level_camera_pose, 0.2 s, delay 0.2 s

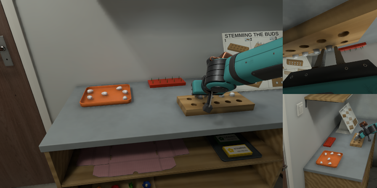R 243 315 639, 5 64 76, -100 0 7, 28. Camera 1155, -1 43 90, 100 3 0
R561579410505564576400500507028

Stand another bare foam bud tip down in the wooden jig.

R546569412517574564403500526029
